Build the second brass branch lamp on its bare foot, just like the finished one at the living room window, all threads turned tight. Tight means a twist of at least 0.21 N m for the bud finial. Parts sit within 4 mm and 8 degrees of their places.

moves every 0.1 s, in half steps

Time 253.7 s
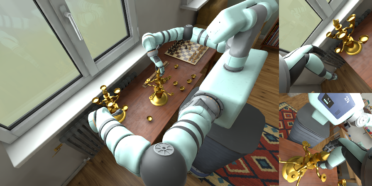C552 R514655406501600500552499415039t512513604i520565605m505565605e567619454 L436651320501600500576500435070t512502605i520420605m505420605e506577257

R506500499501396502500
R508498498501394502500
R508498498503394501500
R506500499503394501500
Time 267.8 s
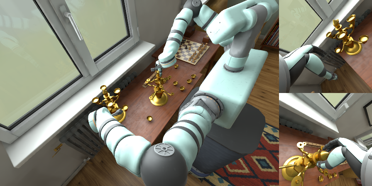C552 R514655406500600500478500598040t512514604i520566606m505566606e562577433 L436651320501600500576500435070t512502605i520420605m505420605e506577257

hold
R504500498
hold
hold
hold
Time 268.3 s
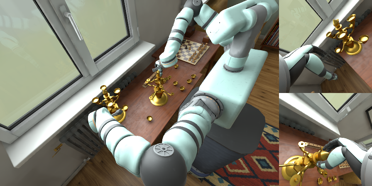C552 R514655406500600500475500597040t512514604i520566606m505566606e563576434 L436651320501600500576500435070t512502605i520420605m505420605e506577257

Rt500503500i500496499m500497499
Rt500506500i500494499m500494499
Ri500494500m500495500
Rt500504500i500496500m500496500
Rt500504500i500496500m500496500
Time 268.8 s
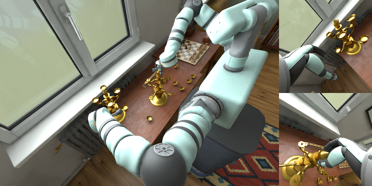C552 R514655406500600500475500597028t512519604i520560605m505560605e563576434 L436651320501600500576500435070t512502605i520420605m505420605e506577257

R504500500500502500500t501504499i500498499m500499499
R504500500500504500500t501510498i499496499m500497499
R504500500500508500500t502515496i499493498m500495498
R504500500500530500500
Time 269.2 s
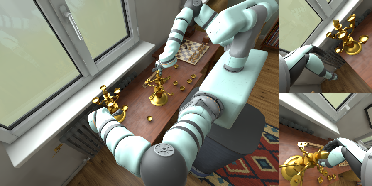C552 R514655406501600500481500598025t512521604i520559605m505558604e563577434 L436651320501600500576500435070t512502605i520420605m505420605e506577257

R503500501499556503500t502515496i499491498m500494498
R503500501501582502500t502512497i499493499m500495499
R503500501500604500500t502511498i499494499m500496499e459542469
R503500501500614500500t503513497i499494499
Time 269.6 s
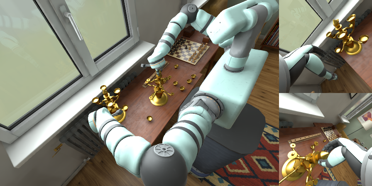C552 R514655406500600500546500589025t511520604i520558605m505558604e557581429 L436651320501600500576500435070t512502605i520420605m505420605e506577257

R505502502500614500500t503515496i499493498m500495498
R507502501500614500500t504516496i499492498m500494498
R507502501498614501500e483564520
R507502501500614500500
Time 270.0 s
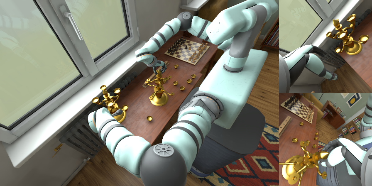C552 R514655406500600500597500523024t512521604i521558605m505557604e554591432 L436651320501600500576500435070t512502605i520420605m505420605e506577257

R507502501500614500500
R507502501500616500500e512586554
R507502501500616500500
R507502501498616501500
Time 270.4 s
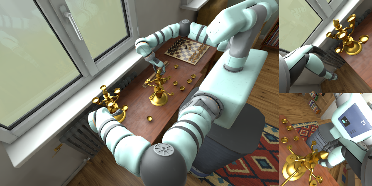C552 R513655406500600501580501441024t512521604i521558605m505557604e559608446 L436651320501600500576500435070t512502605i520420605m505420605e506577257

R507502501498616501500
R507502501498616501500
R507502501498616501500
R507502501498614501500e556576530
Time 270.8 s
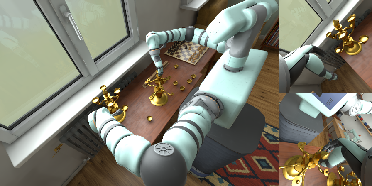C552 R514655406500600501507501400024t510521604i521558605m505558604e573626459 L436651320501600500576500435070t512502605i520420605m505420605e506577257

R505502502498616501500t506515496
R504502500498616501500
R504502500498612501500
R504500500498592501500t509515496e517526502
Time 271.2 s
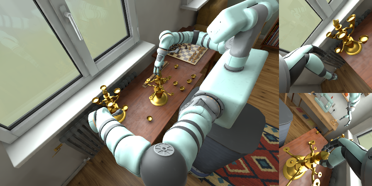C552 R514655406501600500431501428024t508522604i521558605m505558605e585636464 L436651320501600500576500435070t512502605i520420605m505420605e506577257

R504500500499566503500
R504500500499536503500t510515496i497492498
hold
Rt511515496m499492498
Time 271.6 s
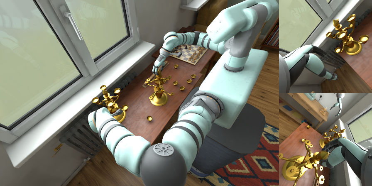C552 R514655406500600500417500445024t509522604i520558605m505558605e586638464 L436651320501600500576500435070t512502605i520420605m505420605e506577257

R504500500500502500500
hold
R505502497501498502500t509511497i499494498m500495498
R506500499504486503500t503504500i500498500m500499500
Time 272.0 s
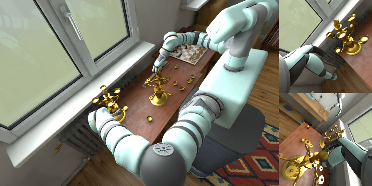C552 R514655406500600500418500443024t510521604i520558605m504557605e586638464 L436651320501600500576500435070t512502605i520420605m505420605e506577257

R508500498507470505500t499500500i500501500m500501500
R508500498510452511500t499499500i500501500m500502500
R508502498512436514500t499498500i500501500m501502500
R507502501511430517500t500497500i500502500m501502500
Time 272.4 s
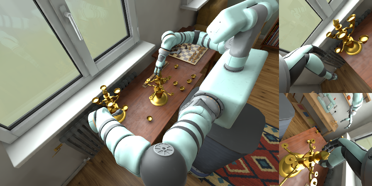C552 R514655406490599506446500416029t509519604i520561605m505560605e586637465 L436651320501600500576500435070t512502605i520420605m505420605e506577257

R507500501510428520500t500493500i500505500m500506500
R507500501508428520500t502491500i499509500m500510500
R505500502505428522500t503493500i500506500m500508500
R505500502500428522500i500503500m501503500
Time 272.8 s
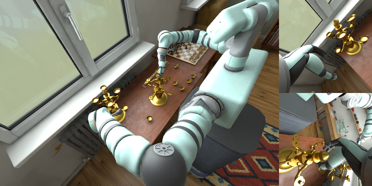C552 R514655406472596500498500400045t511511604i520568605m505569605e586635465 L436651320501600500576500435070t512502605i520420605m505420605e506577257

R506502504498428521500
R505502504496428522500
R505500504493428522500
R504500503490426521500
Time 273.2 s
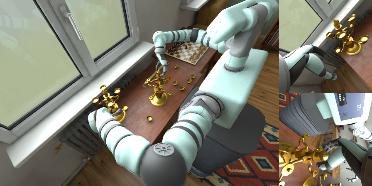C552 R514655407463590477551499414045t512511604i520568605m506569605e583632464 L436651320501600500576500435070t512502605i520420605m505420605e506577257

R504502503487426518500
R502502504486428516500
R502502504483428515500
R502502504481428512500
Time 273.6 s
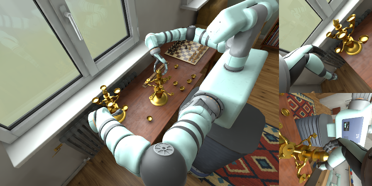C552 R514656407474581448589499454045t512511604i520568605m506569605e575626461 L436651320501600500576500435070t512502605i520420605m505420605e506577257

R501502502480430510500
R502502499483438506500
R505502497486448503500
R505500497489460501500
